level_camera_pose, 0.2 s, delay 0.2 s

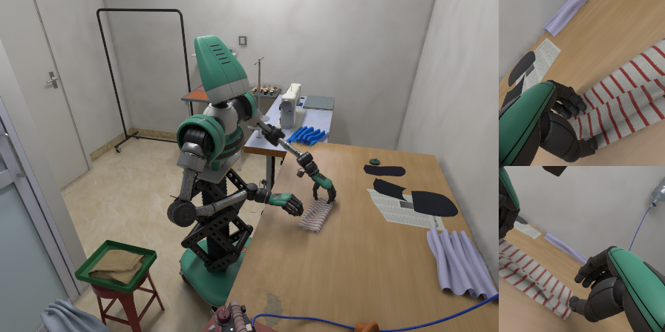R 202 867 1066, 64 74 -22, 69 -68 -25, 22, tips 15 28 124, 21 65 126, 4 65 126, -12 66 121, -27 67 109. L 351 913 1218, 5 100 -4, -86 6 51, 46, tips 15 -16 124, 21 -77 125, 4 -78 125, -13 -78 121, -28 -79 110. Base. Camera 1731, -1 51 86, 100 1 0
R551717517564574478569432475022t500500500i500500500m500500500r500500500l500500500 L588728555505600496414506551046t500500500i500500500m500500500r500500500l500500500 B500500500

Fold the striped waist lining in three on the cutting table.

Rt499500500r499499500l500500501 L588729554505600496414506551048t500503500i500497500m500497500r500497500l500497500
